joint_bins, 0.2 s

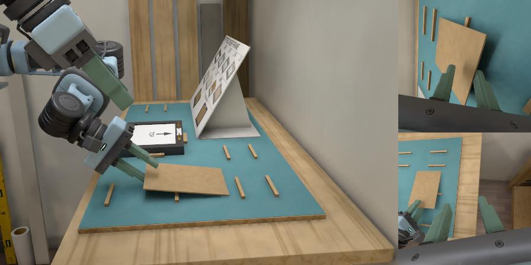R joints 137 64 -82 117 -89 81 41, 508 -269 279, 54 20 -82, 27 -96 -5, 42. L joints 113 6 -102 109 -145 95 17, 513 -34 53, 77 2 -64, -64 0 -77, 31. Torso joints 416. Base. Camera 581 -718 384, 6 94 -34, 100 -7 -2

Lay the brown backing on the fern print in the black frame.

128 128 128 128 128 128 128 98 139 127 124 129 132 125 133 71 128 128 128 128
